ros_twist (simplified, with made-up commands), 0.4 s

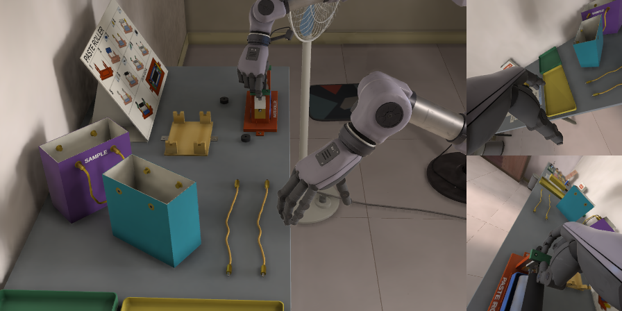R 341 -399 106, 0 0 -100, 46 89 0, 7, tips 15 30 108, 22 59 110, 5 45 63, -12 43 55, -28 40 51. L 400 320 287, 0 0 -100, -100 0 0, 96, tips 15 12 123, 26 -105 124, 5 -106 125, -16 -106 122, -40 -102 103. Base. Camera 697 1204 1041, -14 -81 -57, -98 19 -3

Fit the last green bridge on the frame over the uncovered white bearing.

right_twist: {linear: {x: 0.000, y: 0.000, z: 0.000}, angular: {x: 0.00, y: 0.00, z: 0.00}}
right_gripper: {position: 0.004}
right_thumb: {thumb_x: -0.005, thumb_y: -0.011, thumb_z: 0.005}
right_index: {index_x: 0.001, index_y: 0.014, index_z: 0.009}
right_middle: {middle_x: 0.000, middle_y: 0.000, middle_z: 0.000}
right_ring: {ring_x: 0.000, ring_y: 0.000, ring_z: 0.000}
right_little: {little_x: 0.000, little_y: 0.000, little_z: 0.000}
left_twist: {linear: {x: 0.000, y: 0.000, z: 0.000}, angular: {x: 0.00, y: 0.00, z: 0.00}}
left_gripper: {position: 0.096}
left_thumb: {thumb_x: 0.000, thumb_y: 0.000, thumb_z: 0.000}
left_index: {index_x: 0.000, index_y: 0.000, index_z: 0.000}
left_middle: {middle_x: 0.000, middle_y: 0.000, middle_z: 0.000}
left_ring: {ring_x: 0.000, ring_y: 0.000, ring_z: 0.000}
left_little: {little_x: 0.000, little_y: 0.000, little_z: 0.000}
cmd_vel: {linear: {x: 0.000, y: 0.000}, angular: {z: 0.000}}
